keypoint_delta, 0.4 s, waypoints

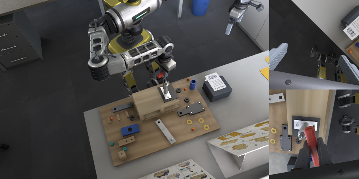R 63 856 628, 0 100 0, -59 0 81, 16. L 448 799 875, 0 100 -1, -66 0 -75, 110. Base. Camera 1109, -9 84 53, 99 10 0

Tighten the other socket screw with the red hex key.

R500489500505500512495499489 L500500500 B500500500
